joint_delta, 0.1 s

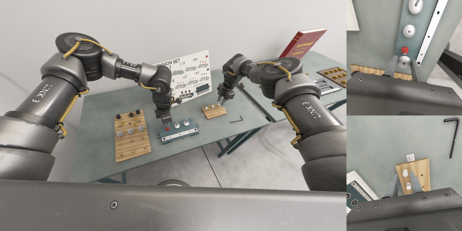R joints 88 14 -128 40 -62 27 14, 677 -308 57, 0 0 -100, -94 -33 0, 29. L joints 96 6 -112 101 -68 1 113, 470 57 97, 0 0 -100, -94 -33 0, 36. Torso joints 810. Base. Camera 124 2 646, 59 2 -81, 3 -100 0

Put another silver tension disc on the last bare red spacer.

R500499500500499500501500 L488487497477505494492465 B500500500
